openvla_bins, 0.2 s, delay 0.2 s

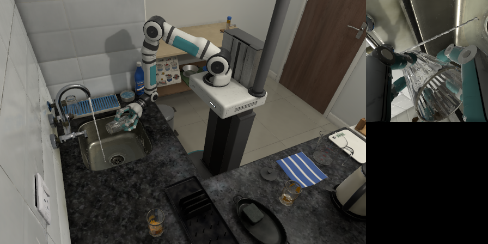R -350 9 1376, -62 68 -38, 78 58 -24, 62, tips 0 -38 146, 38 -14 145, 24 34 145, -21 31 147, -38 -14 145. Base. Camera 1804, 5 -75 -66

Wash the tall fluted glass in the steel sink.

164 104 143 146 127 117 76 128 128 128 128 128 128 128 128 128 128 128 128 128 128 128 128 128 128
